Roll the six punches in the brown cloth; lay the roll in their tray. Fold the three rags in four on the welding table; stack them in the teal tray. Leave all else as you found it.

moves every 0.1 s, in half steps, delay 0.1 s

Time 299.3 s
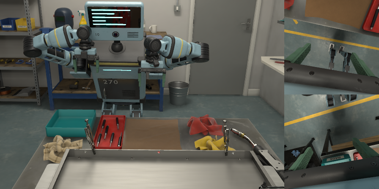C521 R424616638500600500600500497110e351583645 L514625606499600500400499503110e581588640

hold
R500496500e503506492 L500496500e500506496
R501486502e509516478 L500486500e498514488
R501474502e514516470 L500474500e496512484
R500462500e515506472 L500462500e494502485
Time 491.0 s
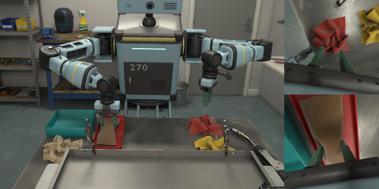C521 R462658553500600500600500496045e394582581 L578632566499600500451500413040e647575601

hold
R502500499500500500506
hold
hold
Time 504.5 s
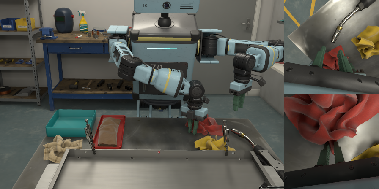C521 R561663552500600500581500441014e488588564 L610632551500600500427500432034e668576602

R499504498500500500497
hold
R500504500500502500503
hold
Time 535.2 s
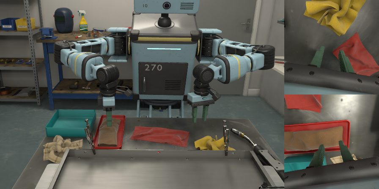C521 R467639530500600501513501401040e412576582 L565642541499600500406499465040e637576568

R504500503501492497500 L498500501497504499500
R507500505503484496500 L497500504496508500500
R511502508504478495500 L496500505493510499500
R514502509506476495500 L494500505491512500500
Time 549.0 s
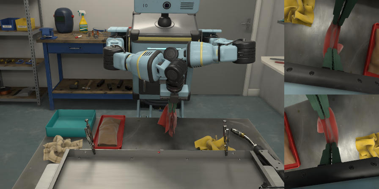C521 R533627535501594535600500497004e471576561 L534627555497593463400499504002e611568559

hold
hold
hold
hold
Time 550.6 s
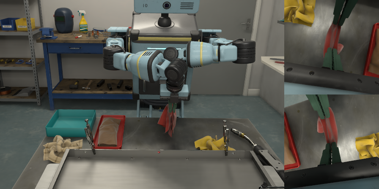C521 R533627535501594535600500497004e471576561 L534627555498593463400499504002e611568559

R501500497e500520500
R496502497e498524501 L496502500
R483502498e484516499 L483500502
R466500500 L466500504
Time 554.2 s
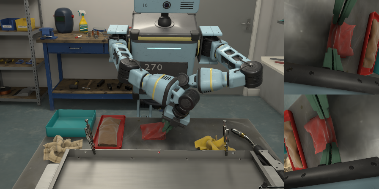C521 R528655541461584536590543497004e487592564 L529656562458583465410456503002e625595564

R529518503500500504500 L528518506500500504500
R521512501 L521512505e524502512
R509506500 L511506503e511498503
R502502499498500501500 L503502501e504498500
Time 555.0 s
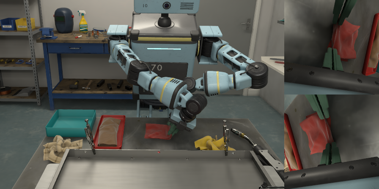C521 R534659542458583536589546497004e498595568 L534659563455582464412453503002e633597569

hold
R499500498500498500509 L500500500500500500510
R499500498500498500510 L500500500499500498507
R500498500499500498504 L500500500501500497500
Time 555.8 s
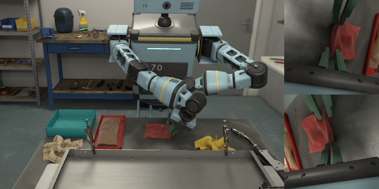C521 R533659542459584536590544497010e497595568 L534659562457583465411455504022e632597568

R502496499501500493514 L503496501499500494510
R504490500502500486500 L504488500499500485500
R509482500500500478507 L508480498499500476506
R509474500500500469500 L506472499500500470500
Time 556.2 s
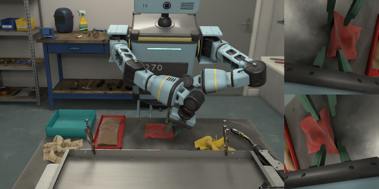C521 R535657542467587536593536497038e493594566 L535657563464586464407463504038e630594566

R507470501500500466505 L506470499500500466505e441448470
R504470500500502469500 L504470500499500467500e436448472
R502474499500502470500 L500474500499500471500
R498480501501500475500 L500480500500498478500
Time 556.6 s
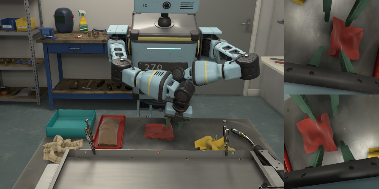C521 R536650542491593535599511496043e476591562 L536651563487592463401488504043e615582559

R497486499500500482500 L497484499500498482500
R498492501
R500498500 L500498500500500496503
hold
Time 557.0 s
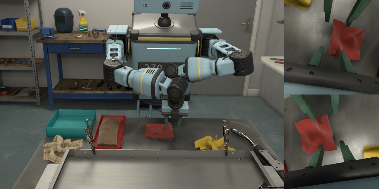C521 R535648542498594535600503496043e471591562 L536648562495593463400496504044e610580558

hold
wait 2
R497508499501498502500 L497506499500500504497
R496514497501496506496 L495514498499498507500
R496522497500496509500 L493522499500496509500
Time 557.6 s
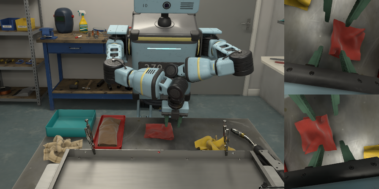C521 R535648542498594535600504497043e471592562 L536649562495593463400496504046e610580558

R494524497498496510500 L491526500501496511495
R494526497500496509500 L493526499500496509500
R496524497499496507500 L495524498499496507500
R499522498 L497522499
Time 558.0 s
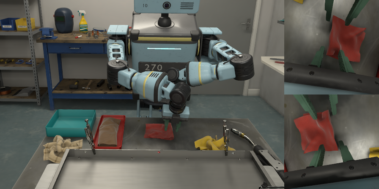C521 R534654541490593535599510500039e475593562 L534654562490592463401489501038e611585558

R500522500 L500522500
R500522500 L500520500
R500520500 L498520501
R500518500 L498520501
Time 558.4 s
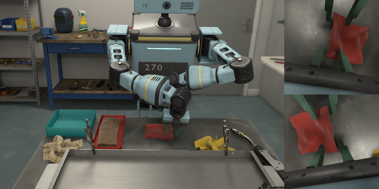C521 R534658541489593535599512501039e477595563 L534659562488592463401487500038e611588559

R500516500 L500516500
R500512500 L500512500
R500508500 L500508500
L500506500
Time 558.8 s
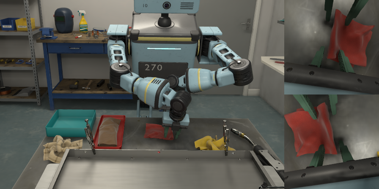C521 R534662541489593534599512501039e477597563 L534662562488592463401487500038e611591559

R500506500
hold
hold
R498506501501500502494 L497504499501500502495
R496506500501500502489 L497504499501500502490
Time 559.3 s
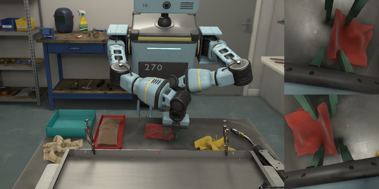C521 R534662541489593534599511501039e477597563 L534662562489592462401488500038e611591559

L495504498
R491506500500500500496 L493504499500500500496
R491506500
R493506499501500502495 L493502499501500502495
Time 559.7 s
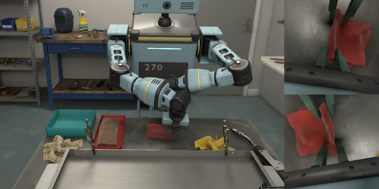C521 R533662541489593534599511501025e477597563 L533663562489592462401488500025e610591559

R493504499 L493502499
R496506500500500500495 L493502499501502502494
R494506501
R494506501500502500494 L496502500500500500495
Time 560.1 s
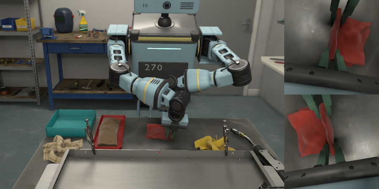C521 R532662541488593535599512501015e476597563 L532663562488592463401487500015e609591559

L496502500
R496506500500500500496 L496504500500500500496
R493506499
R493508499500500500495 L498504501502500499495
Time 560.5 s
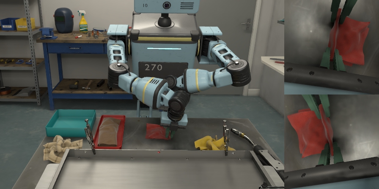C521 R532661541488593535599512501010e475597563 L531662562488592462401487500010e608591559

R494508501500500500495 L496504502502500499495
R494508501 L496504502
hold
hold
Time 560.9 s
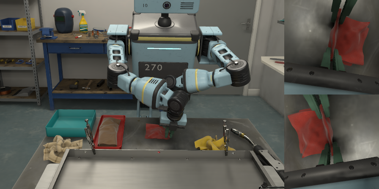C521 R531661541489593535599512501009e474597563 L530662562488592462401487500008e608592559

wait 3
R495498498 L498494501
R493486499 L496482500
R490474498 L493470499
R488464499 L491462500
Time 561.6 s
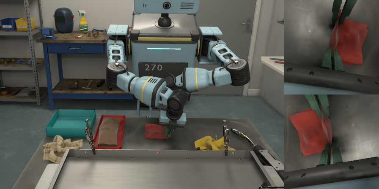C521 R530659541488593535599512501007e473596563 L530660562488592463401487500005e608591558

R487458500500502500500 L488456502500502500500
R487456500 L488456502
R484458499 L485458501500500500490
R480460501 L482460500500500500500
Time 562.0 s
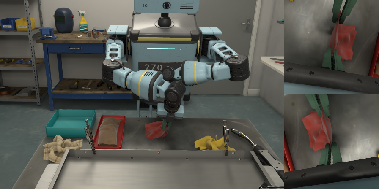C521 R527650541489593534599512500007e469592562 L527651562488592463401487501005e606585558

R475460499500502500500 L476460501500502500500
R471458501 L472458503
R465460502 L468458503500502500500
R464462500501502502500e464472500 L465460502
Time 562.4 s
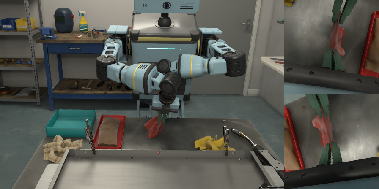C521 R522641542489593534599512499007e463587561 L522642563487592463401487502004e602580557

R464464500e465464502 L465464502
R464466500500502500500e465468502 L466466504500502500500
R462468501e464474505 L465468502
R461472502e464472505 L462472501
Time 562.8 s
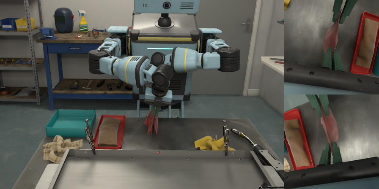C521 R514633542490593534599512498007e455581562 L515634564487592463401487503004e595576556

R460470501e465464507 L460470501
R458474501503502501500e464472509 L459472503
R462474500e467480510 L461474502
R464480500 L465480502
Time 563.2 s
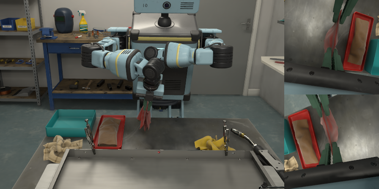C521 R505627542490593535599512497007e447574563 L506628564487592463401487503004e587572557

R470486500 L473484500500502500500
R479488499 L480488501
L489494501
hold
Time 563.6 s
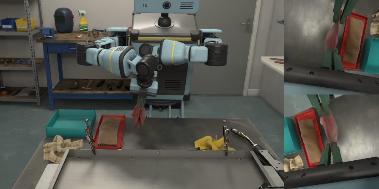C521 R500624543490593535599512497007e441573565 L501625564487592463401487504004e581570558

hold
hold
hold
hold
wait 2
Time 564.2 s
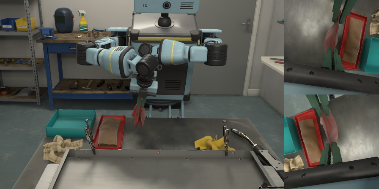C521 R500624543490593535599512497007e441572565 L500624564487592463401487504004e580570558

hold
R490496498e493488504 L492496502
R481490498e486478507 L483490502
R473486500e480476508 L474486502500498500500
R470486500e478482509 L471486501e471488506
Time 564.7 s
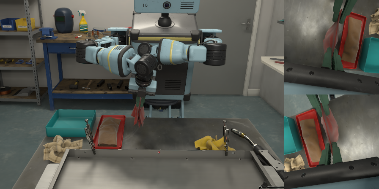C521 R498623543490593535599512497007e440570566 L499623564487592463401487504004e579570558

R473488500500498500500e481490507 L473488500
R481488498e486490507 L479486499
R488496499 L490496503
L498498501
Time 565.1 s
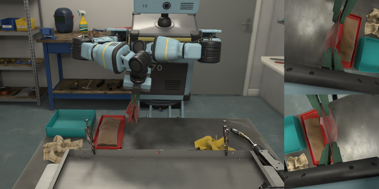C521 R493621543490593535599512498007e436567568 L493621564487592463401487503004e574568559

hold
hold
hold
B500499500
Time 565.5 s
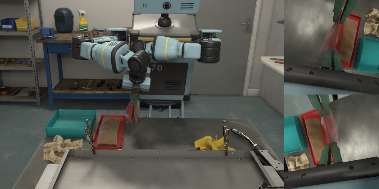C521 R492620543490593535599512498007e436567568 L493621564487592463401487503004e573568559

B500497500
L498500501 B499494500
B499490500
B499486500
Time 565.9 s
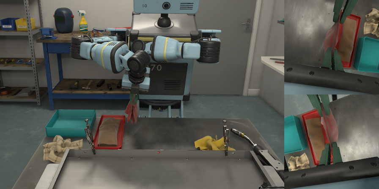C521 R491620543489593535599512498007e434567568 L492621565487592463401487503004e572568560

B499483500
B498481500
B498478500
B497475500
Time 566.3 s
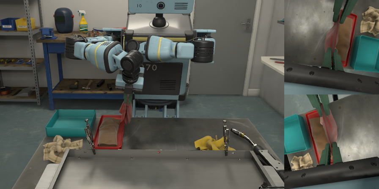C521 R484620544490593535599512498007e428567569 L485621565487592463401487503004e565568560

B497472500
B497470500
B497468500
B497466500
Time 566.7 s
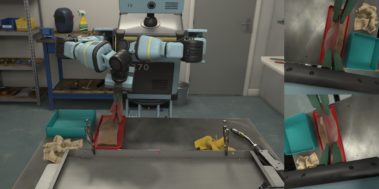C521 R472620546490593535599512498007e416567570 L473621567487592463401487503004e554568562

B497464500
B497463500
B496462500
B496461500
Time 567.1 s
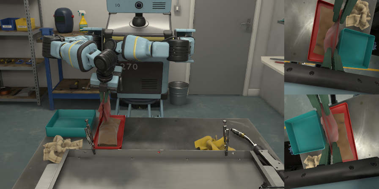C521 R457620547490593535599512498007e401567572 L458621569487592463401487503004e538568564

B496461500
B496461500
B497461500
B497461500
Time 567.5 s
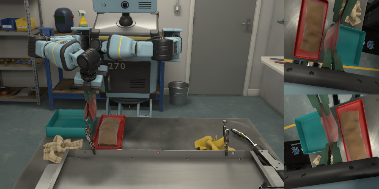C521 R440620550490593535599512498007e384567575 L441621571487592463401487503004e521568566

B496462500
B496463500
B497464500
B497466500
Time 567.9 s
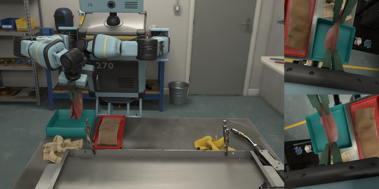C521 R424620552490593535599512498007e367567577 L424621573487592463401487503004e505568568

B497468500
B497470500
B497472501
B498474501
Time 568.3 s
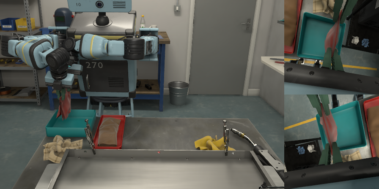C521 R410620553490593535599512498007e353567578 L410621575487592463401487503004e491568570

B498477500
B498480499
B498484500
B499487500
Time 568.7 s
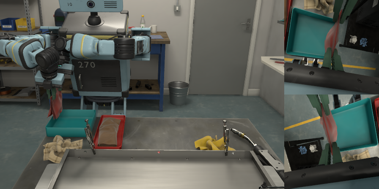C521 R399621555490593535599512498007e343567580 L400621576487592463401487503004e481568571

B499490500
B499493500
B500496500
hold
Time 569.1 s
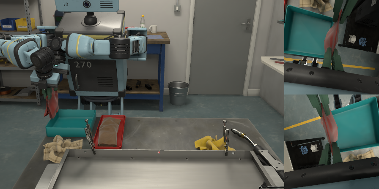C521 R395620555490593535599512498007e338567580 L395621577487592463401487503004e476568572

hold
hold
hold
hold
